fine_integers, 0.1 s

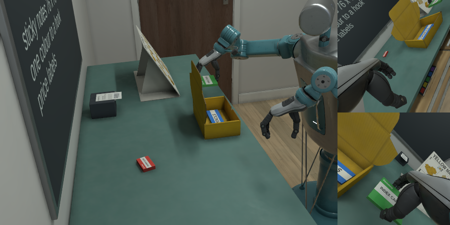R 561 -227 926, 2 -1 -100, 100 -5 2, 69, tips 15 4 124, 21 88 126, 4 88 125. L 454 352 956, 0 0 -100, -94 34 0, 63, tips 15 -8 124, 21 -86 126, 4 -86 125. Base. Camera 903 1330 1582, -9 -89 -46, -99 13 -6
56094,-22712,92583,22630,21565,108,6867,1523,439,12431,2115,8790,12558,407,8822,12539,45420,35158,95585,-18034,25719,-45,6335,1487,-770,12423,2113,-8584,12569,415,-8626,12543,0,0,0

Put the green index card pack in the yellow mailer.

56337,-16974,92881,22479,21759,177,5391,1603,2460,12327,2093,7629,12552,410,8072,12502,45409,35164,95590,-18032,25723,-68,6380,1472,-771,12425,2108,-8650,12565,420,-8677,12542,4,6,-1
